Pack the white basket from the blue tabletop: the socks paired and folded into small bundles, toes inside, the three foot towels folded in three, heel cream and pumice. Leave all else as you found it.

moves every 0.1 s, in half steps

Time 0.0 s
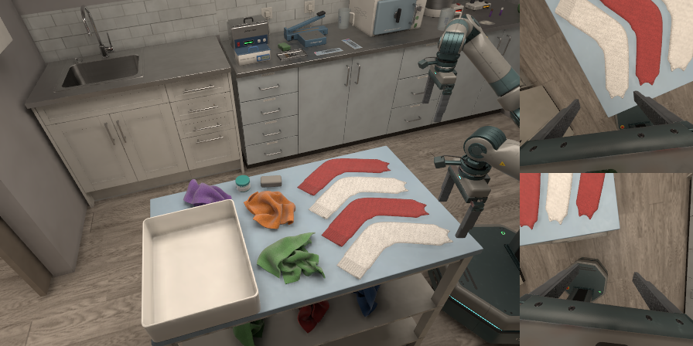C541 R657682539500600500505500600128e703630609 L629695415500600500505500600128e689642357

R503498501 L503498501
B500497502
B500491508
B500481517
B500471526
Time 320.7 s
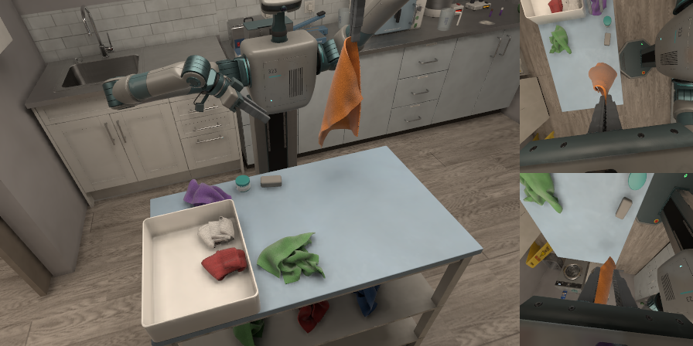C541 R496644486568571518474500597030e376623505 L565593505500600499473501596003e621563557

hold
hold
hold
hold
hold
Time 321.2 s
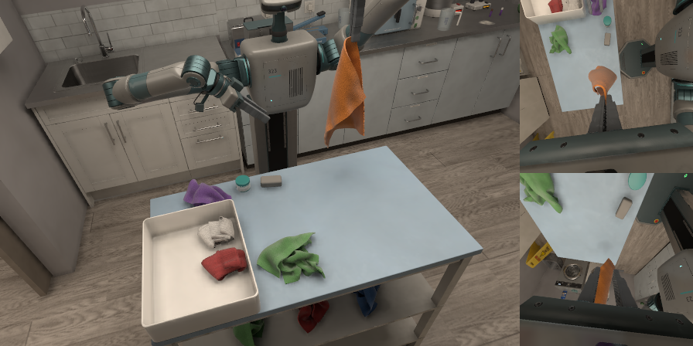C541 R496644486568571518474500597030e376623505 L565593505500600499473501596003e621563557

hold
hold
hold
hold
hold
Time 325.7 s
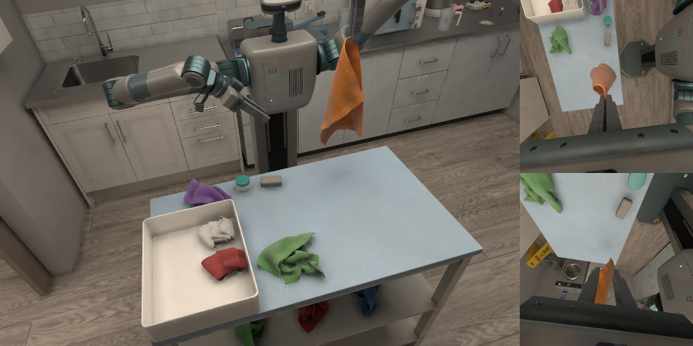C541 R496644486568571518474500597030e376623505 L565593505500600499473501596003e621563557

hold
hold
hold
hold
hold
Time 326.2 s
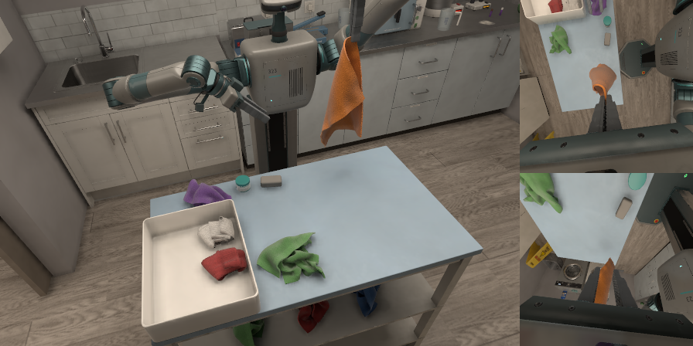C541 R496644486568571518474500597030e376623505 L565593505500600499473501596003e621563557

hold
hold
hold
hold
hold
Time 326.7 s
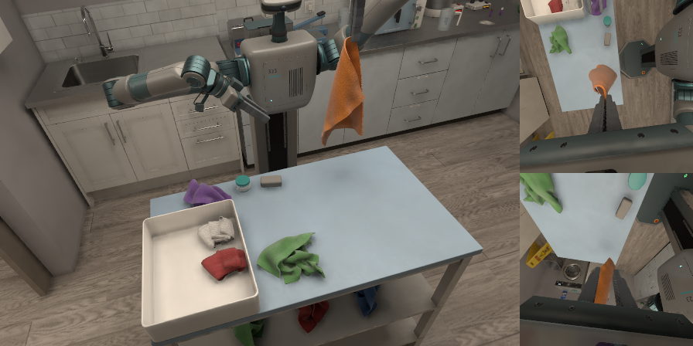C541 R496644486568571518474500597030e376623505 L565593505500600499473501596003e621563557

hold
R505500496501504497500 L508500493500484500500
R507504489501508496500 L516502484500470500500
R511506484502510493500 L522504476500456500500
R511508484502510493500 L522506472500452500500
R514506485502510493500 L522506472498450501500e491496499
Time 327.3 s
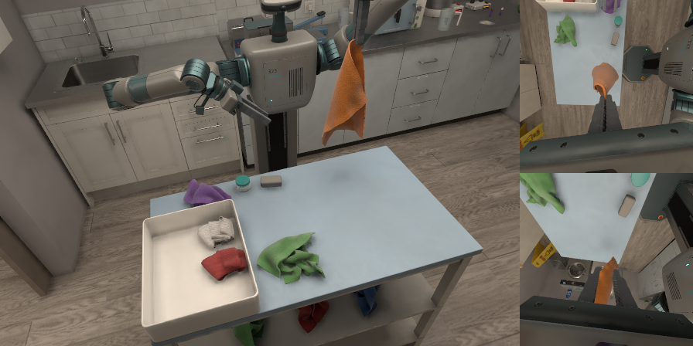C541 R497645483571569516478500598030e376624506 L568594501501600500454500589003e620563557

R514508485502512493500 L522504472498450501500e491494499
R516508484499512492500 L523504473498450501500e489494499
R516508484499512492500 L523504473500450500500e490496495
R516508486499512492500 L523506473500450500500e489498493
R518508485502512493500 L520504472500450500500e489498491
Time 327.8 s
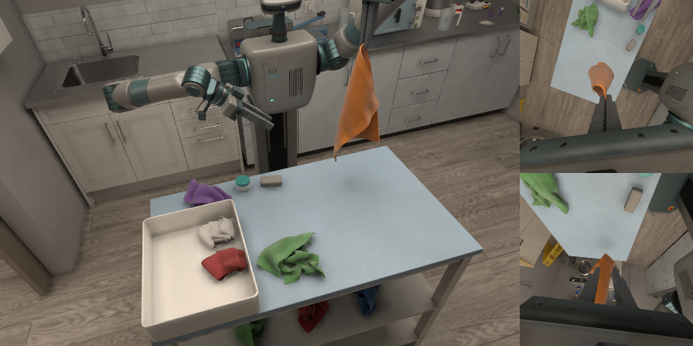C541 R500647479576565510486500599030e375626506 L572595494500600500426500568003e618562557

R518508485502512493500 L520506472498450501500e489498491
R519510487502512493500 L521504474498452501500e487498492
R520510489500512494500 L521506474498452501500e487498492
R522510489499512492500 L522504476500452500500
R522510489499512492500 L521504474500450500500
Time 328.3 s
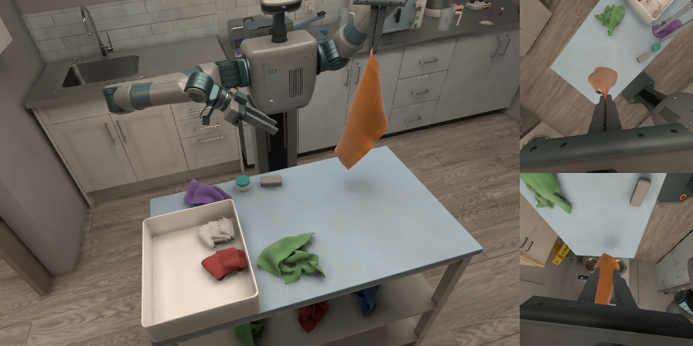C541 R504649476579561504495500600030e374628506 L576597488500600500408500538003e616561556

R522512489499512492500 L519506475500450500500
R522512489500512494500 L519506475498450501500
R524512490500512494500 L519506475497452499500
R525512492500512494500 L520504477498452501500e484498489
R525512492500512494500 L520506477500452500500e480498485
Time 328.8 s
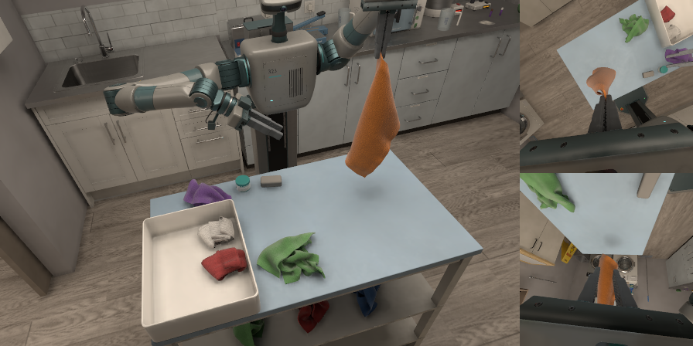C541 R508652473582557497503500600030e375629505 L579598482500600500400500504003e614561554

R523512492498512494500 L520506477500450500500e480498485
R523512492497512492500 L517506475500450500500e482500483
R523514492497512492500 L517506475498450501500
R523514494499512492500 L517506475498452501500
R525514494500512494500 L518506477498452501500
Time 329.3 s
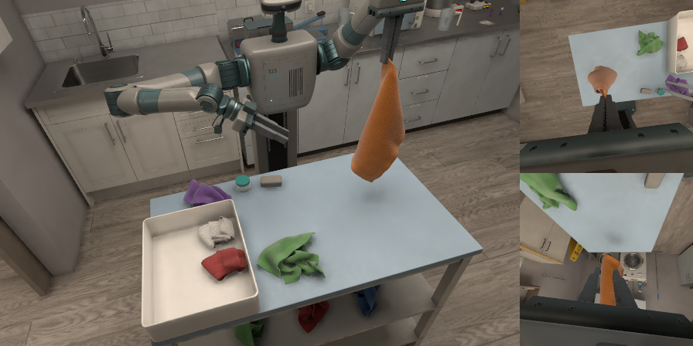C541 R512655471585552490512500599030e375629504 L582600476500600500405500469003e611561552

R525512494500512494500 L518506477500452500500
R526514496498512494500 L518506477500450500500
R526514496498512494500 L518506477500450500500
R527514497498512494500e516492484 L516506478500452500500e488516470
R527514497498512494500e518492484 L518506477500452500500e489518468
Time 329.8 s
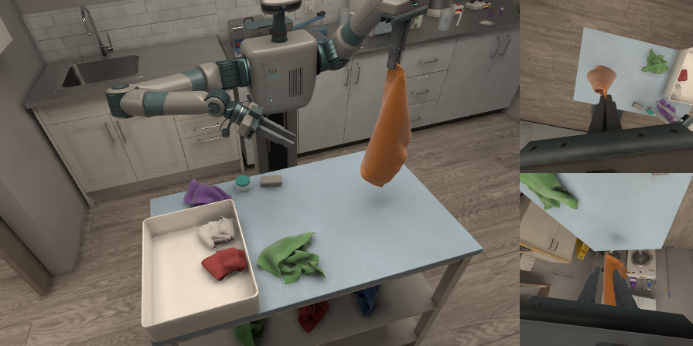C541 R517658469585549482520500598030e378629502 L586601471500600500421500439003e608562549

R529514499498512494500 L518506477501452502500e487516466
R531516498498512494500 L516506478501450502500e487514466
R534518499498512494500 L516506478503452503500e489520466
R534518499498512494500 L514506478501452504500e494524462
R536518501498512494500 L516506478502452506500
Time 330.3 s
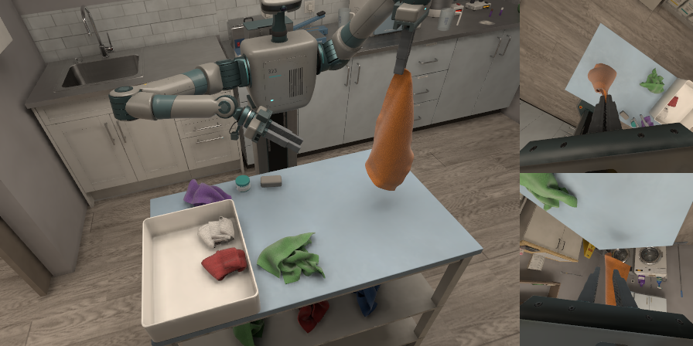C541 R523662468585545474529500596030e382629498 L589603466498600501446500416003e607566543

R536518501498512494500 L516508478502450506500
R538518500498514494500 L516506478502450506500
R539518502498514494500 L514508478502452506500
R539518502497514492500 L515506480502452506500e500528468
R541518503497512492500 L515506480500452506500e503528472
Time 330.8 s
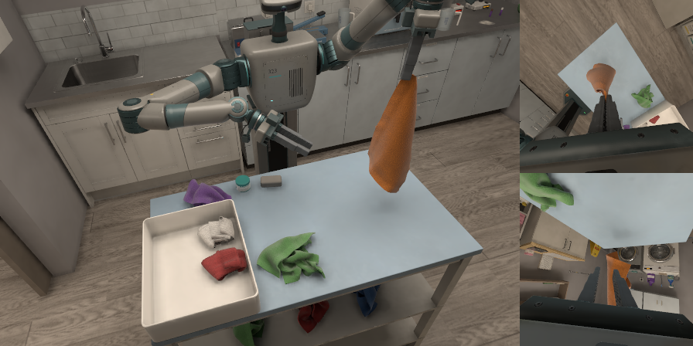C541 R531666468584542466537500593030e389637490 L591604460493600502478500402003e606570538

R541520503496512493500 L516508480501452508500e503526476
R543520503496512495500 L516508480499452509500
R544522504496514495500e561542461 L515508480499452509500e506522479
R544520506498514494500 L513506481499452509500e511524482
R546522506498514494500 L513506481497452509500e514520485
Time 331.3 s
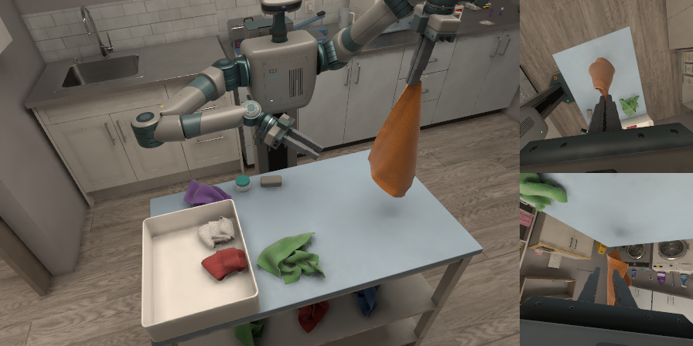C541 R540671468583537458546500589030e401647482 L594606455488599498512500401003e608574535

R546522506498512494500 L513506481497452509500e512514492
R546522506496512495500 L513508481497450509500
R544522506496512495500 L511508482495452510500
R545522508497512497500 L511506482495454510500e525514500
R542520507497512497500e576594487 L511506484494456508500
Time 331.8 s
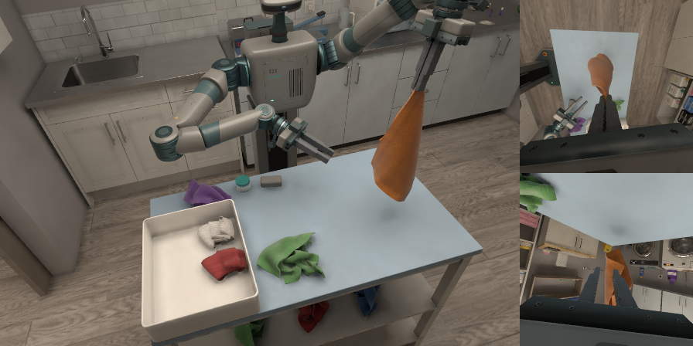C541 R549676468580534450553500585030e415656476 L596608451483598491545500411003e612575536

R540516508497510497500e572632501 L508506487496462508500
R532516506497508497500e563658519 L507504489496470506500
R523510505497508497500e559660533 L502502493495476504500
R522506509497506497500e570678552 L503500495497480503500
R519506506497506497500e585702579 L503500497497480503500
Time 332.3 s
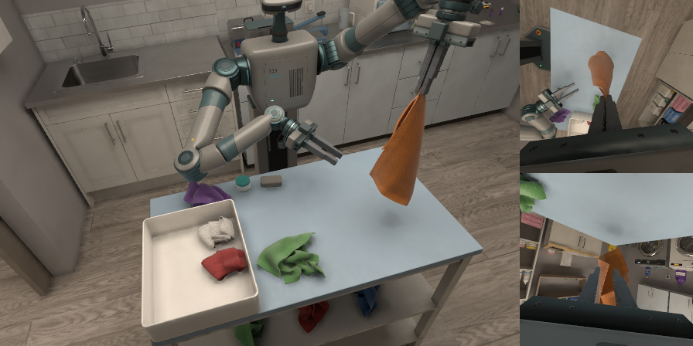C541 R556679469577532445558501582030e429685479 L598609448481597484563500423003e616575538

R511510503499506498500e576676582 L503500497497484503500
Re547614560
R497504497
hold
hold
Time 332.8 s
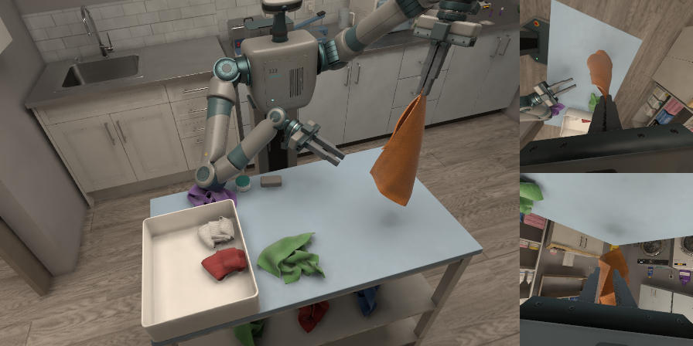C541 R557680469576531443560500580030e439707489 L598609447481597482569500427003e617575539

hold
hold
hold
L496498501
R497498503 L494498502
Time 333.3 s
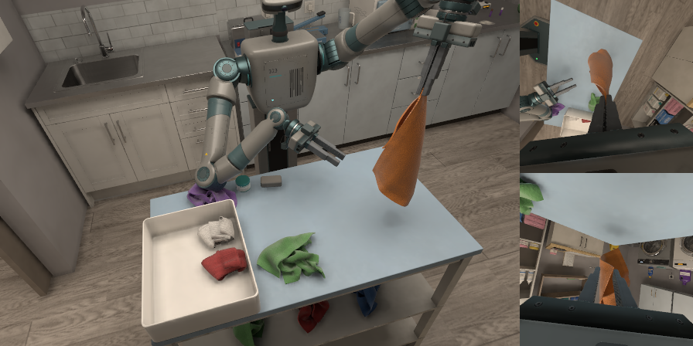C541 R557681469576531443560500580030e439708489 L599609447481596482569500427003e617575539

hold
hold
hold
hold
hold
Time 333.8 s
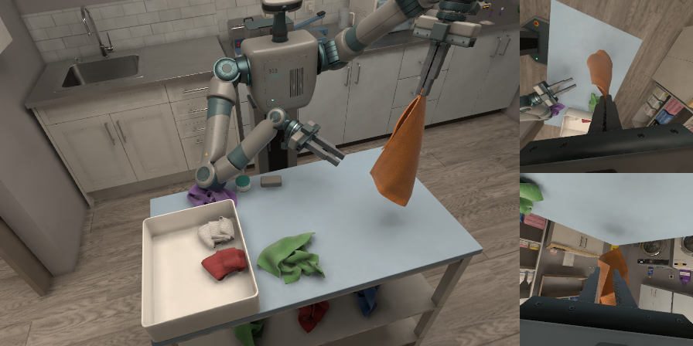C541 R557681470576531443560500580030e439708489 L598610447481596482569500427003e617575539

hold
hold
hold
hold
hold
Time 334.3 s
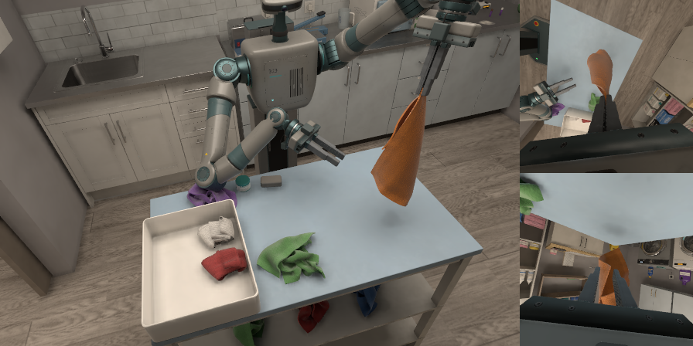C541 R557681470576531443560500580030e439708489 L598610447481596482569500427003e617575539

hold
hold
hold
hold
hold
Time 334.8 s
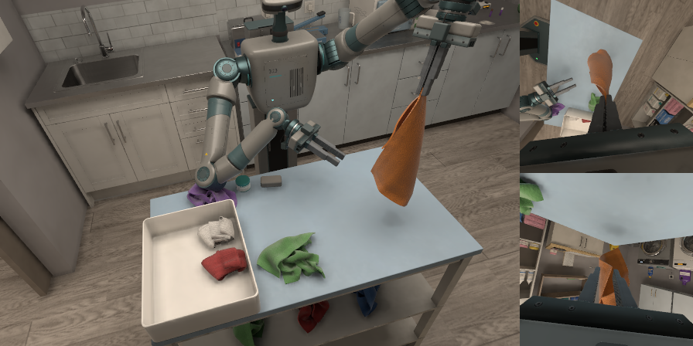C541 R557681470576531443560500580030e439708489 L598609447481596482569500427003e617575539

hold
hold
hold
hold
hold
hold
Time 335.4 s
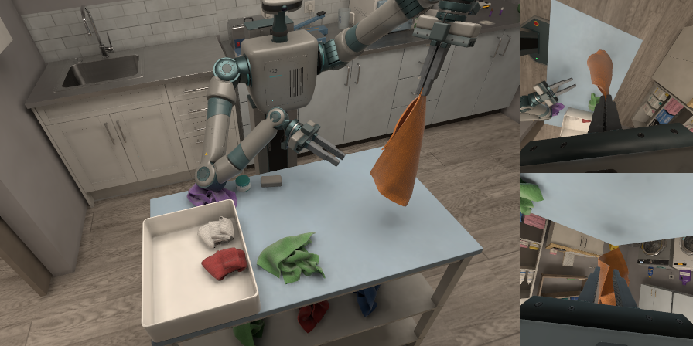C541 R557681470576531443560500580030e439708489 L598609447481596482569500427003e617575539

hold
hold
hold
hold
hold
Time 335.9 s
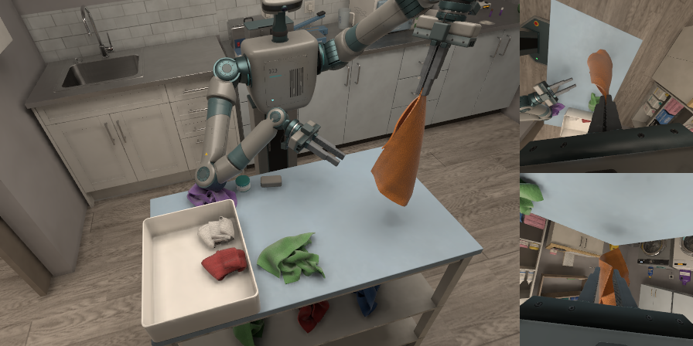C541 R557681470576531443560500580030e439708489 L598609447481596482569500427003e617575539

hold
R496496501 L496496501
R496488501e498490501 L496488501e494498487
R498474501e498476501 L496472501e494482487
R498456501e500458500 L496456501e492466488
R499438503e503444495 L499440503e487454487
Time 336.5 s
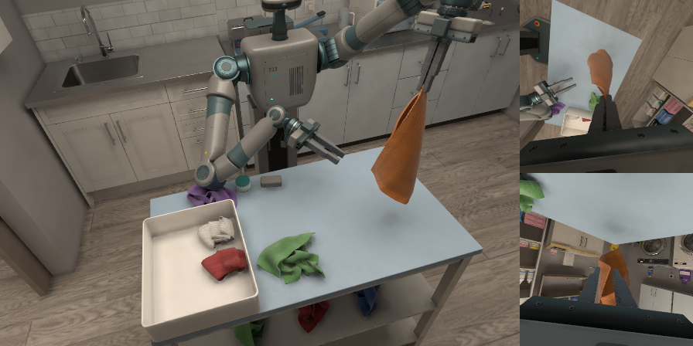C541 R557678469576531443560500580030e439705489 L598606447481597482568500427003e617572538

R499434503e503440495 L499436504e487452487
R499438503e501444497 L499438504500500500500e490452489
R499444503e498446501 L499444504e494452489
R498446501e498448501 L499448503e497452491
R499446503e498448501 L499448503e497452491
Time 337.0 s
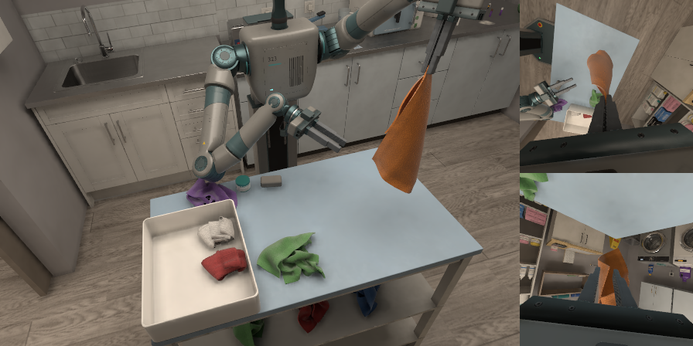C541 R557665470576531443560500580030e440693488 L598594447481597482568500427003e615561538

R499446503e498448501 L499448504e497452491
R499448503e496448501 L499448504e497454492
R501448502e496448501 L499448504e497454491
R501448502e496448501 L499448503e495454491
R499446503e499448503 L499448503e495452491
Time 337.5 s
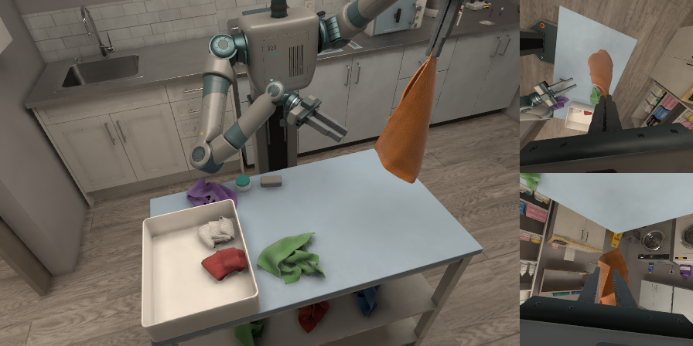C541 R557654470576531443560500580030e439682488 L598583447481597482568500427003e616551538

R499452503e496452506 L499454503e500452494
R499466503e492462509 L499464504e505460496
R499482503 L499480504
hold
hold
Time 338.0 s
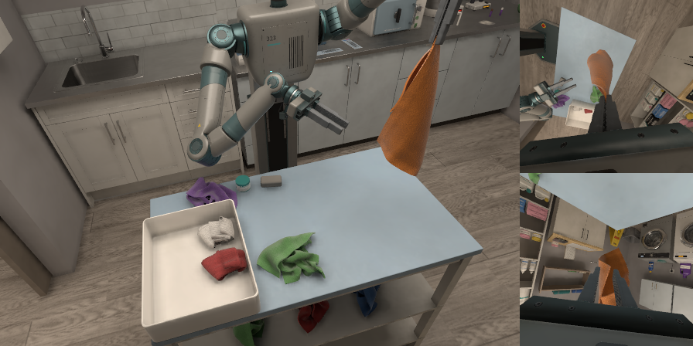C541 R557648470576531443560500580030e439675489 L598577447481597482568500427003e617543538

hold
hold
hold
hold
hold
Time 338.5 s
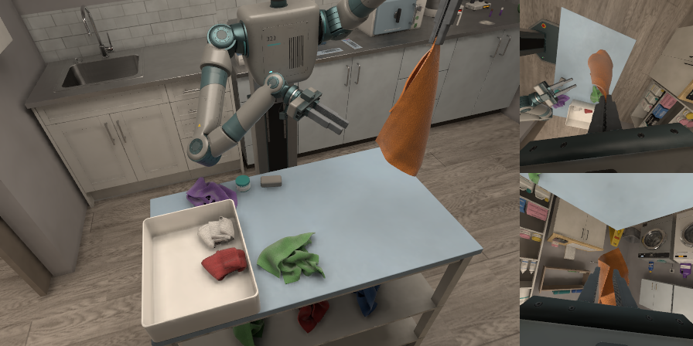C541 R557648469576531443560500580030e439675489 L598577447481597482568500427003e617543538

hold
hold
hold
hold
hold
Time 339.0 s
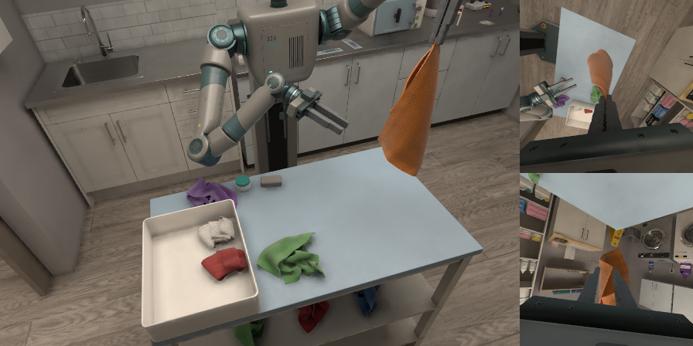C541 R557648469576531443560500580030e439675489 L598577447481597482568500427003e617543538

hold
hold
hold
hold
hold
R509494497507500508500
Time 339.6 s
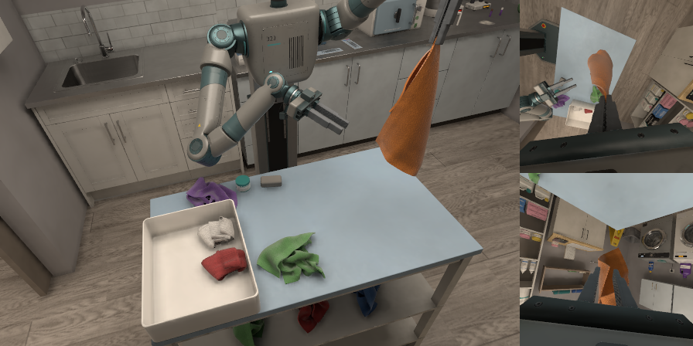C541 R557648469576531443560500580030e439675489 L598577447481597482568500427003e617543538

R518490492511500515504
R527486487515500520500
R531486485515502520500
R532486487515502518500
R532486487512504517500
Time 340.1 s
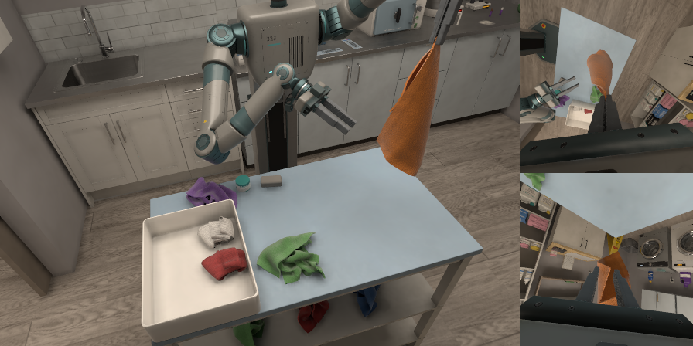C541 R562646467571545446560500580034e449666482 L598577447481597482568500427003e617543538

R534488487511506513500
R535488484508506512500
R537490484508508510500
R537490484507510508500
R539490485504510505500
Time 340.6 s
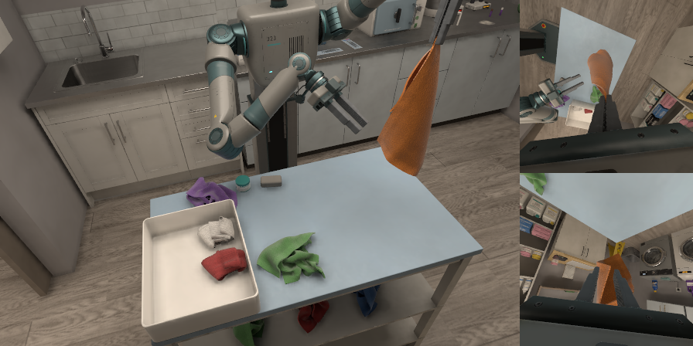C541 R570644463565554446564500577034e462658478 L598577447481597482568500427003e617543538

R540490487503512503500
R528492491
hold
hold
hold
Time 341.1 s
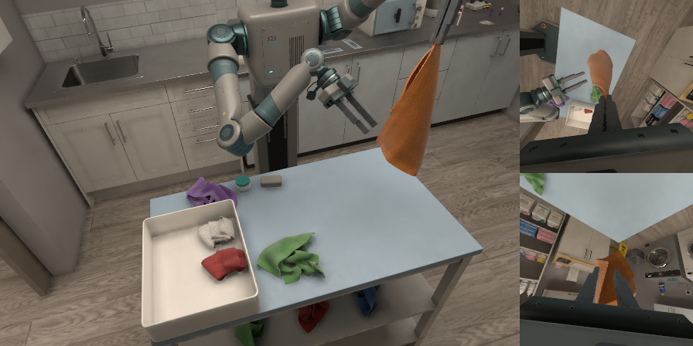C541 R575644461561556444568500573034e469655477 L598577447481597482568500427003e617543539

hold
hold
hold
hold
hold
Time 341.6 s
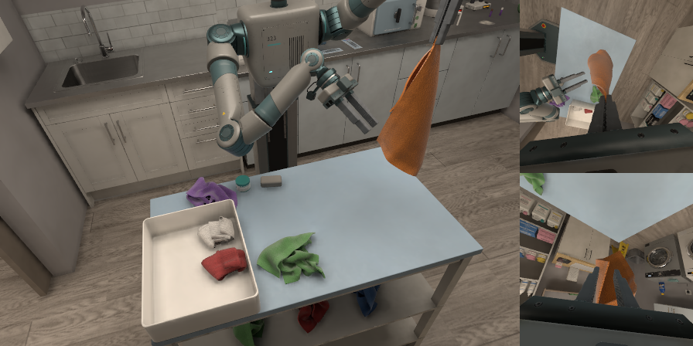C541 R575644461561556444568500573034e469656477 L598577447481597482568500427003e617543538

hold
hold
R507510489
R518524477
R526534470
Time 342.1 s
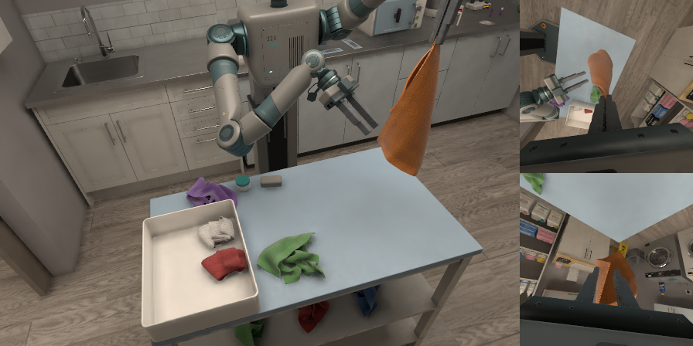C541 R576645459561556444568500573034e469656478 L598577447481597482568500427003e617543538

R527534468
R525528473
R520524477
R513518483
R509512489
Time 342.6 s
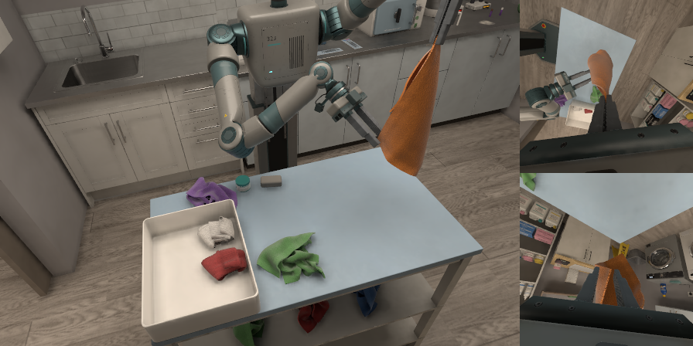C541 R581651453561556444568500573034e470659479 L598577447481597482568500427003e617543539

R504504494
hold
hold
R498498501500500500490
hold
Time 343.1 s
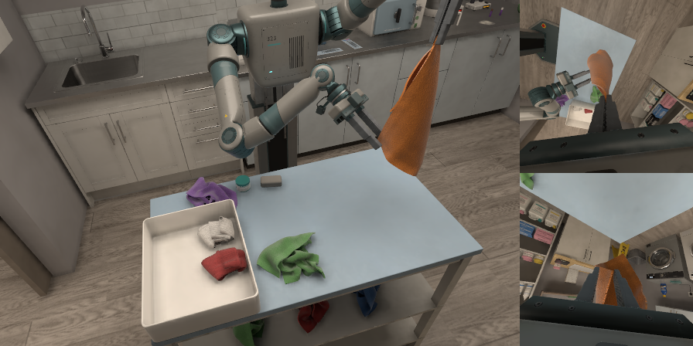C541 R582652452561556444568500573030e470659479 L598577447481597482568500427003e617543539

hold
R496498501
R496498501500500500488
hold
R496498501
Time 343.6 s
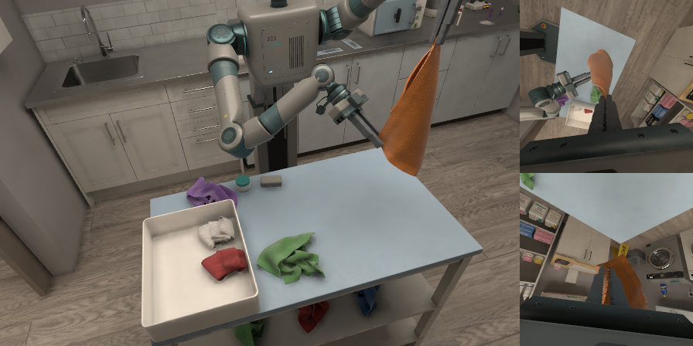C541 R582652452561556444568500573012e470659479 L598577447481597482568500427003e617543539

hold
hold
hold
hold
hold
hold
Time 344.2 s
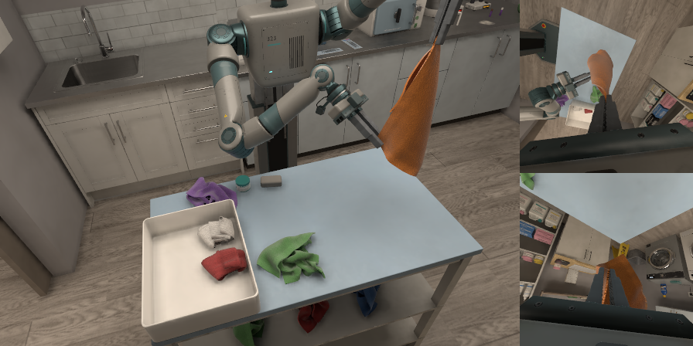C541 R582652452561556444568500573012e470659479 L598577447481597482568500427003e617543539

hold
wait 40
R498498501500500500494
R498498501500500500494
hold
hold
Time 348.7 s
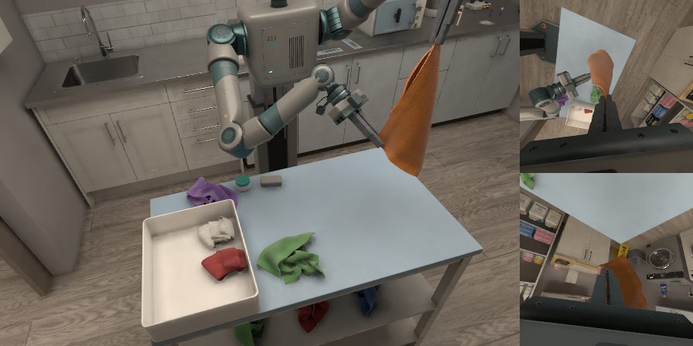C541 R582652452561556444568500573004e470659479 L598577447481597482568500427003e617543539

hold
hold
R497498503
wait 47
R480492503504494505500 L503500508497502503500
R461488503508486510500 L508504512492506509500
R446484503511480513500 L515508518489510512500
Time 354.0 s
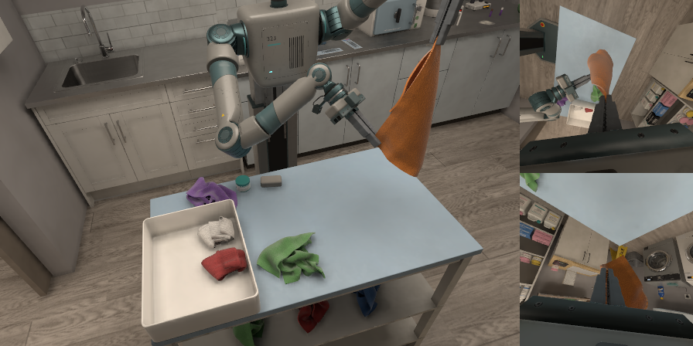C541 R578652452561559448565500576004e468658478 L599578447478596481567500426003e619543540

R444484508511478515500 L516512524488512515500
R442482511512478517500 L513514527486512515500
R441484513512476517500 L512518530487512517500
R441482513512476517500 L511522532487512517500
R439486514511476520500 L511524534487512517500
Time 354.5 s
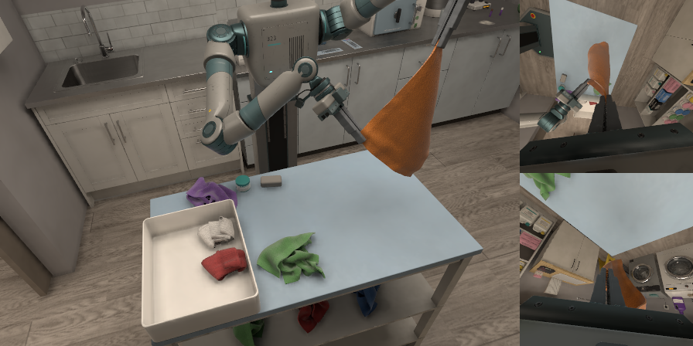C541 R567649454561570463552500586004e457650474 L602582453466591474560500420003e635547549

R440484516511476520500 L510528537487512519500
R439484518511474522500 L510534543487512519500
R437484521509474522500 L510542549488512521500e575552555
R435484522510474524500 L509548554486514522500e577558561
R435486526508474525500 L507554559487514523500
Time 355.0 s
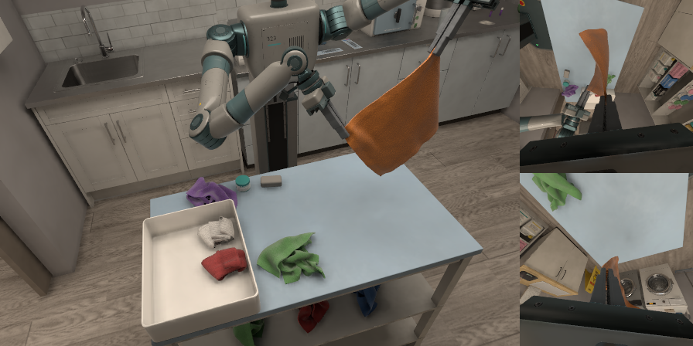C541 R555646457554581479535501594004e450642471 L605590461452582469553500415003e651556562

R435486528508474525500 L504558562487514523500
R439490531508474525500e473450490 L499562566487512523500
R441490532506474523500e469436489 L496562565487512523500
R444494535506474523500e461428490 L492562564489512523500
R447496537504476524500e468428492 L487564563489512523500
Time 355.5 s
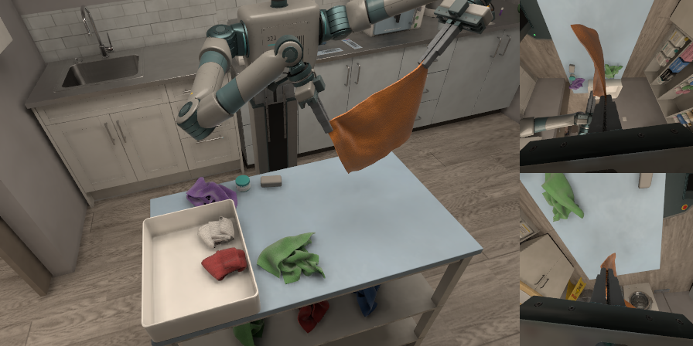C541 R543644464542590492518501598004e444631469 L605603474436570467546500411003e666572577

R448498539504476524500e473428494 L485566564491514522500
R451500542504476524500e475428496 L484570565491512522500
R451500544502476525500e482428497 L484572566491512522500
R454500545502478525500e487434498 L484574566491512522500
R456500544501478523500e496442499 L484574566492512520500
